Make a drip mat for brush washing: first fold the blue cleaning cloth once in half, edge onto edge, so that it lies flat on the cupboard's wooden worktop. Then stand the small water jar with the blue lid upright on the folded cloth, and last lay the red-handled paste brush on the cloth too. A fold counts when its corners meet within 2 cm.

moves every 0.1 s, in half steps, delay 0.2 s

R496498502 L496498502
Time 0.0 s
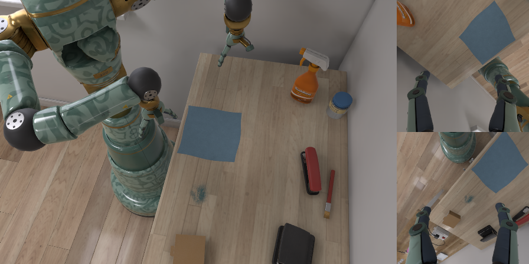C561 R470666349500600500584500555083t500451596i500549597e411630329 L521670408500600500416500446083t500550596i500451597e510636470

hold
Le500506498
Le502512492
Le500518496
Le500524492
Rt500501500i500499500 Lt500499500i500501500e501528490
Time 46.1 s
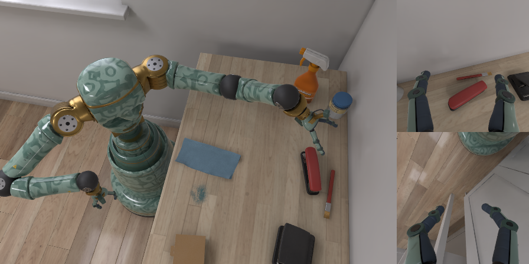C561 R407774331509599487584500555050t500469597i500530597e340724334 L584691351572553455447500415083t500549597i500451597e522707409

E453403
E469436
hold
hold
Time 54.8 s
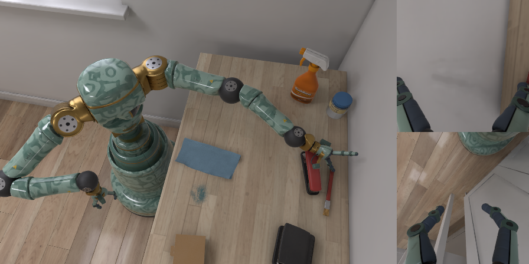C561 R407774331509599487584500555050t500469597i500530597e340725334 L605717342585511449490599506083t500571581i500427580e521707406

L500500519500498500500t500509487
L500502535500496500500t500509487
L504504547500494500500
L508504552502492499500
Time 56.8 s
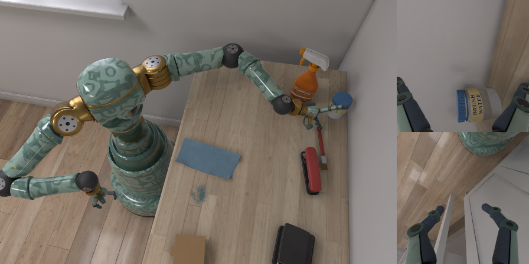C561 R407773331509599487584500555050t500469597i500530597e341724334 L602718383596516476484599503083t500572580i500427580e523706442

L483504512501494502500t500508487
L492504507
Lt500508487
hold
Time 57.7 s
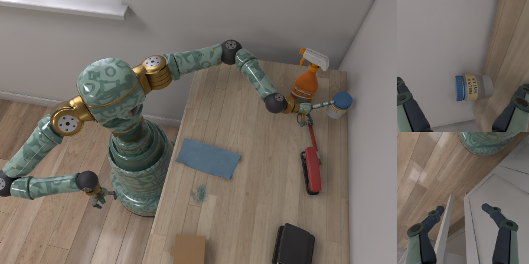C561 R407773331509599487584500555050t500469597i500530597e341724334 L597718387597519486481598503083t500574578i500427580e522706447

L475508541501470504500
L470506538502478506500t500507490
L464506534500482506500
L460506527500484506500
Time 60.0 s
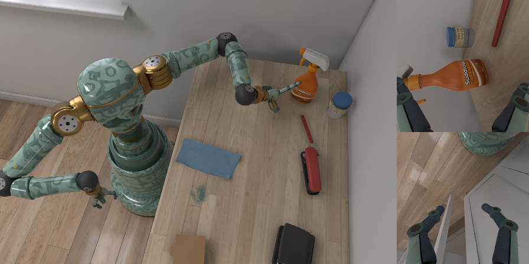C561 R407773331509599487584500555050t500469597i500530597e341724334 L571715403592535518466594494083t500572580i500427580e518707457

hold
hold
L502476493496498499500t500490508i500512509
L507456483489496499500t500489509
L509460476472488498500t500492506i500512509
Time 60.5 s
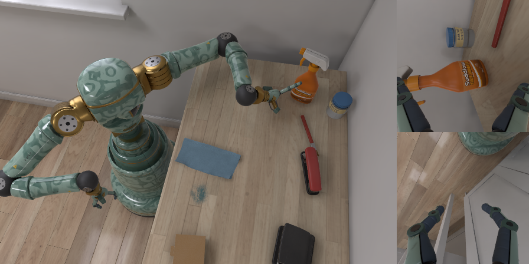C561 R407773331509599487584500555050t500469597i500530597e341724334 L571715403592535518466594494083t500572580i500427580e518707456

L511472474455478497500i500512508
L514482471447472497500i500512508
L514486471445472498500t500491505i500511507
L517488472444474496500t500487507i500505503
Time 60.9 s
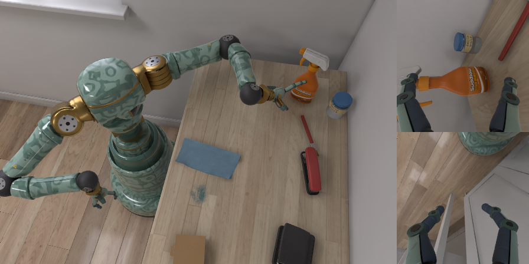C561 R407773331509599487584500555050t500469597i500530597e341724334 L573708398591537520468591473083t500561590i500440590e520704450

L522490475444474496500t500496503i500504502
L530492476445472498500t500493503i500517505
L542492479445472498500t500498501i500502500
L555496489444474496500t500496501i500499499e503490463
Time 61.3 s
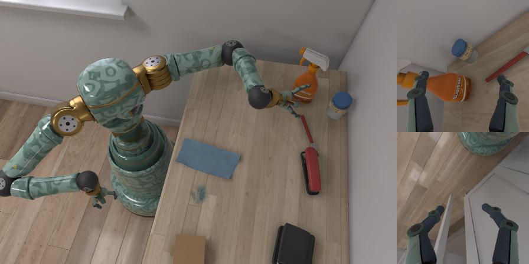C561 R407773331509599487584500555050t500469597i500530597e341724334 L578706392587544521480571433083t500552595i500450596e523702441

L568500502444474496500t500493502i500508501
L571502514445474498500t500499501i500496499
L567508521449474497500t500501500
L559510530460480498500i500493498
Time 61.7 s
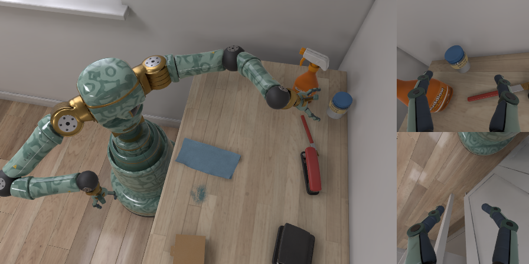C561 R407773331509599487584500555050t500469597i500530597e340724334 L590705389584551518498537407081t500548596i500455598e524701434

L549512537472486498500
L534510538480490498500
L523508533485494498500
L512504519
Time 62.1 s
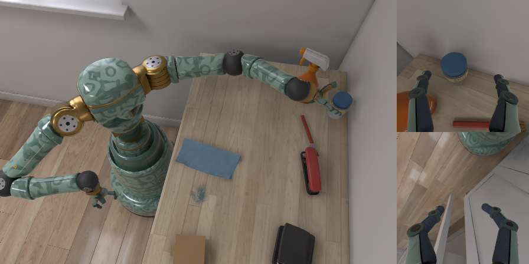C561 R407773331509599487584500555050t500469597i500530597e340724334 L603708394582556515513507401083t500548596i500452597e524702430

hold
L496498501500500500500
hold
L498500501t500496500i500504500
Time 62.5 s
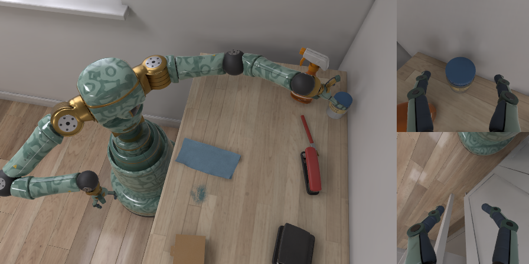C561 R407773331509599487584500555050t500469597i500530597e340724334 L607709399582556513516500401083t500549596i500452597e524702431

L505514503t500493502i500510503
L512530507t500497500i500503500
L517540509t500491502i500513502
L517540509t500501499i500498499
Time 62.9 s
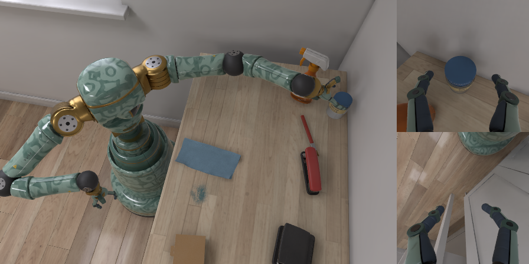C561 R407773331509599487584500555050t500469597i500530597e340724334 L608712399582556513516500401076t500544597i500457598e524703431

L514538506t500490501i500514501
L510534505t500505499i500493498
L507528504t500505499
L505520503
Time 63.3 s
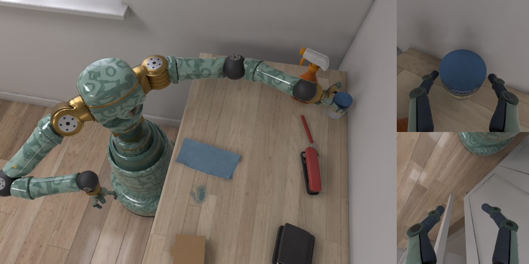C561 R407773331509599487584500555050t500469597i500530597e340724334 L612721400582556513516500401063t500538598i500464599e524706429

L501510502
hold
hold
Lt500495500i500505500
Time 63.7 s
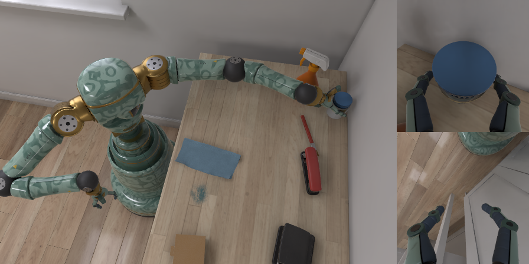C561 R407773331509599487584500555050t500469597i500530597e340724334 L613725401582556513516500401079t500545597i500456597e524707428

Lt500487500i500511500
Li500511500
Lt500491500i500511500
Lt500502500i500501500
Lt500495501i500516500
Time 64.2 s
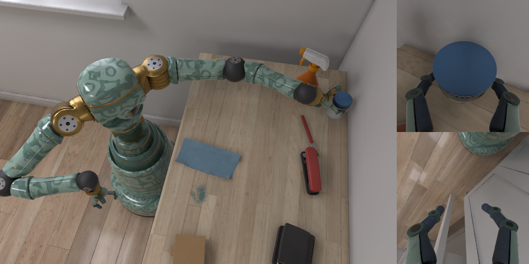C561 R407773331509599487584500555050t500469597i500530597e340724334 L613724401582556513516500401061t500536597i500464597e524707428

Lt500483500i500531495
Lt500474497i500539489
Lt500473497i500536490
Lt500469494i500538487
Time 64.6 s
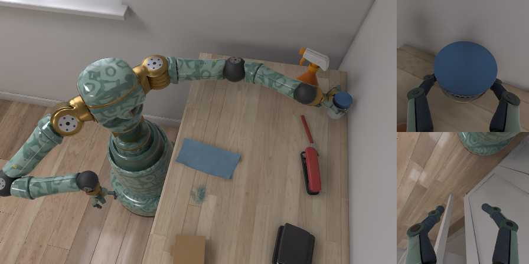C561 R407773331509599487584500555050t500469597i500530597e340724334 L613724401582556513516500401058t500537597i500467597e524707428

L496496501t500470493
L492482500i500539486
L486468496t500472494
L472460483499508498500e498484521
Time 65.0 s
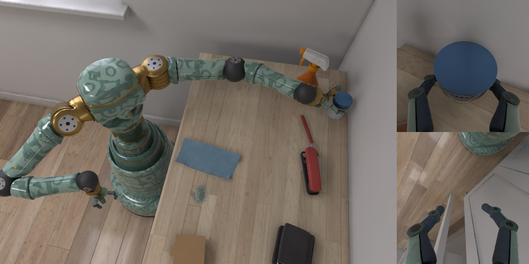C561 R407773331509599487584500555050t500469597i500530597e340724334 L613724401582556513516500401056t500535597i500468597e524707428

L458460473499516498500
L453468470500518500500
L457476469500516500500
L473486481500510500500
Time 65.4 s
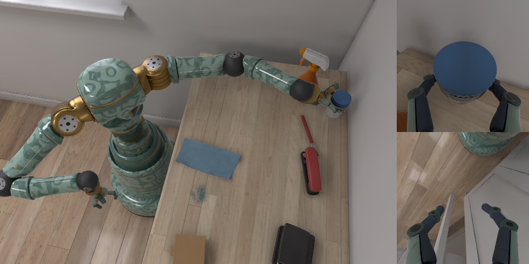C561 R407774331509599487584500555050t500469597i500530597e340724334 L608717397583556508510500400056t500535596i500467597e524705433

L488494495
hold
hold
L473496494500514500500
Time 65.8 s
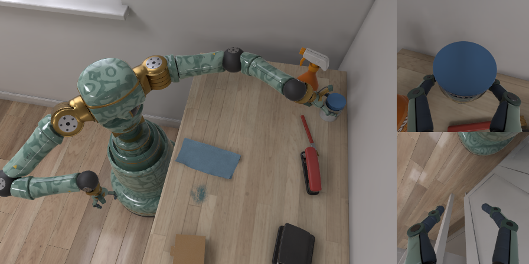C561 R407773331509599487584500555050t500469597i500530597e340724334 L602714393583556502502500400057t500535596i500467597e524705437

L444494488500528500500
L429494486500536500500
L428494484500538500500
L428494482500538500500
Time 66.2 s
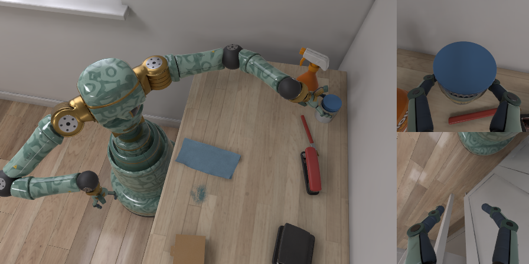C561 R407773331509599487584500555050t500469597i500530597e340724334 L597714391583556493492500400057t500535596i500467597e523705442

L428494482500538500500
L427494479500538500500
L423496475500538500500
L422496470500538500500
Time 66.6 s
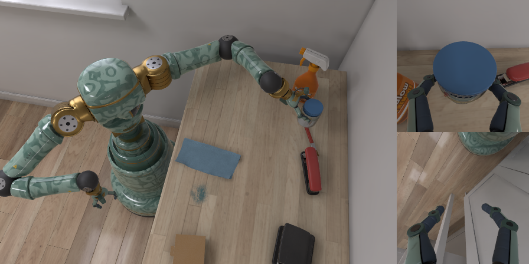C561 R407773331509599487584500555050t500469597i500530597e341724334 L581714387577556470464500407057t500535596i500467597e519706454

L421496468500538500500
L421498466500538500500
L420498464500538500500
L419498462500538500500
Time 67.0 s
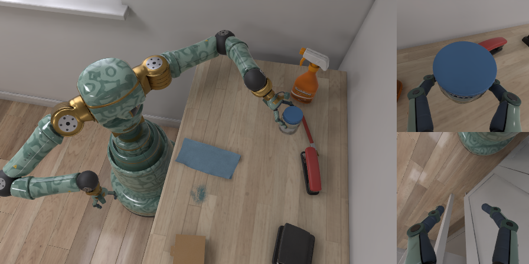C561 R407773331509599487584500555050t500469597i500530597e341725334 L564713380566556450439500421057t500535596i500467597e516707459

L419498462500538500500
L422498463500538500500
L422498463498536501500
L420498464498538501500
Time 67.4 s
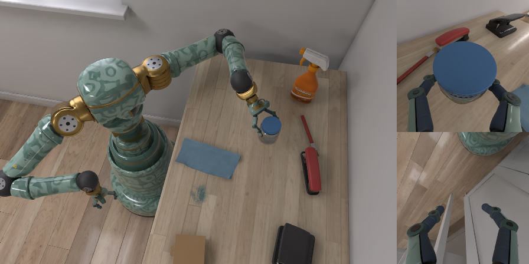C561 R407773331509599487584500555050t500469597i500530597e341725334 L547713371549556433419500441056t500535596i500467597e516706460

L420498464500538500500
L424500463500536500500
L427502466500534500500
L437510471500530500500
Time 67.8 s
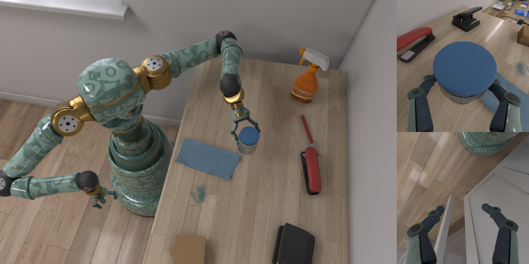C561 R407773331509599487584500555050t500469597i500530597e341725334 L530714363528556422406500466056t500535596i500467597e517706458

L449522478500522500500e509498481
L469532487500512500500e507500488
L484538495e503504495
L493532498
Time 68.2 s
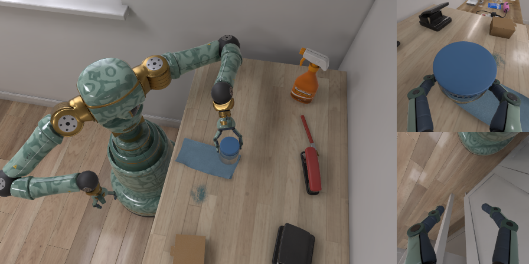C561 R407773331509599487584500555050t500469597i500530597e341724334 L516716356510556418401500488056t500535596i500467597e520706453

L496522501t500478497i500531492
L499512502t500492500i500511499
Lt500501500i500499500
Lt500503500i500497500
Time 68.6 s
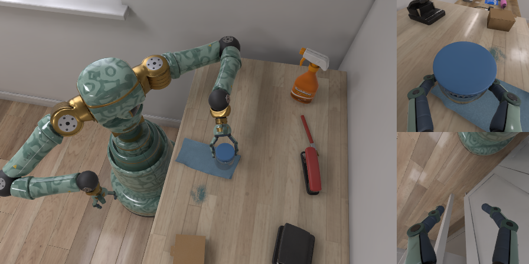C561 R407773331509599487584500555050t500469597i500530597e341724334 L514724355509556418401500490057t500535596i500467597e520707452

Lt500505500i500496501
Lt500512499i500488500
Lt500509500i500491500
Lt500505500
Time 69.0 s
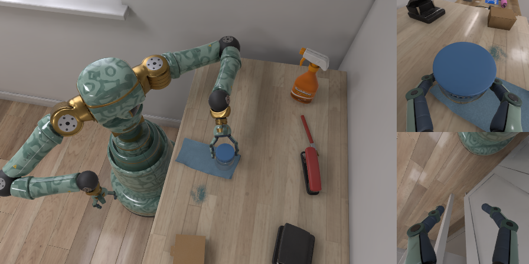C561 R407773331509599487584500555050t500469597i500530597e341724334 L514724355509556418401500489064t500538596i500464597e520707453

hold
Lt500499500
Lt500499500
hold
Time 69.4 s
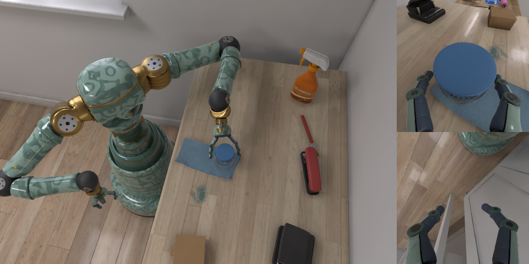C561 R407774331509599487584500555050t500469597i500530597e341724334 L514724355509556418401500489081t500547596i500455597e520707453

hold
L497478518t500503500i500497500
L495456537
L497436553
L506428561501504498500t500496501i500506500
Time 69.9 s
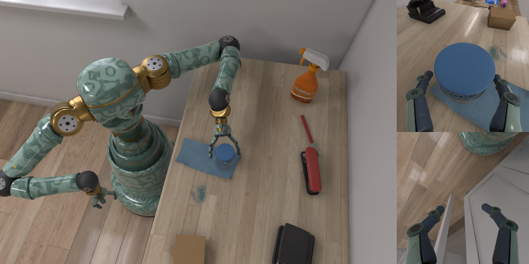C561 R407774331509599487584500555050t500469597i500530597e341724334 L514722356509556418401500489081t500546596i500454597e519707454

L524446551512518478500t500487500i500511500
L542470535522534456500i500511500
L553486523525544446500t500490499i500510499
L556494518526546442500t500494499i500510499
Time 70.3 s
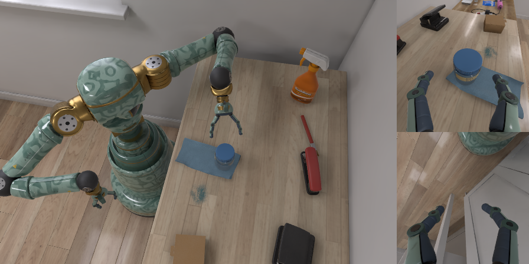C561 R407773331509599487584500555050t500469597i500530597e341724334 L516710368508558419400508495075t500544597i500458598e515706462

L558496518526546442500t500495500i500511500
L558496518528546441500t500496500i500512500
L555498517528546441500t500495500i500505500
L557498516527546444500t500494500i500505500
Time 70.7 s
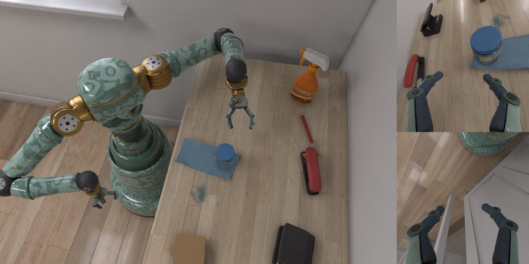C561 R407773331509599487584500555050t500469597i500530597e341724334 L528708372510569429416544531052t500532596i500470597e516705460

L559498515527552450500t500492500i500504500
L559502515531558457500t500502500
Re502504499 L558504514532560461500t500492498i500518495e514490464
L560504511532562461500t500496500i500506499e513488460
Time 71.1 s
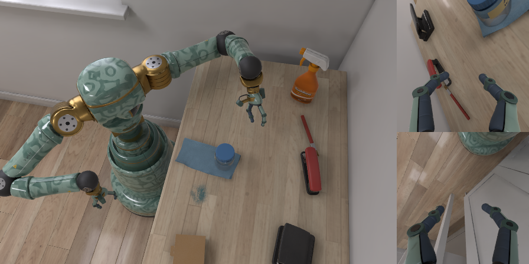C561 R407773331509599487584500555050t500469597i500530597e341724334 L541708376516578439456561566038t500526596i500477597e518704455

L560502511532562461500t500484497i500517494e512488459
L558506512533562463500t500500501i500492502
L558506512531560463500
L560510511531560463500i500488503
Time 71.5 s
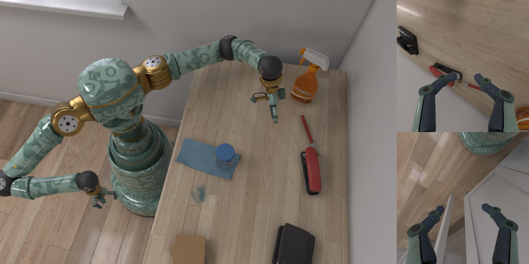C561 R407773331509599487584500555050t500469597i500530597e340725334 L555709378515587452508547588019t500519596i500489595e521702448

L567520513526558469500
L573532513522554477500
L571536512519546482500
L562536510516540485500
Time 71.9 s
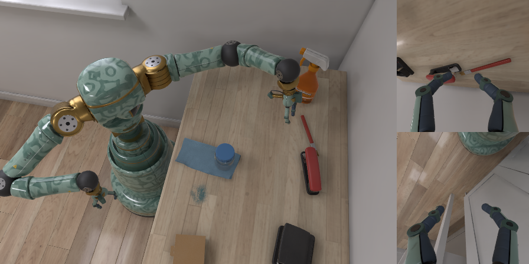C561 R407774331509599487584500555050t500469597i500530597e341724334 L569713381519591464555520581030t500521596i500480597e523701439

L549530510511532488500
L536522510510524491500
L519512507506514494500
L505502503
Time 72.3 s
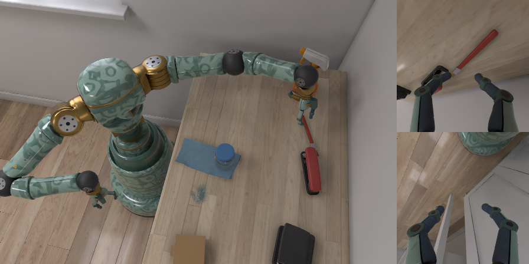C561 R407773331509599487584500555050t500469597i500530597e340724334 L583720383520593470579504562031t500521596i500480597e524700429

hold
hold
hold
hold
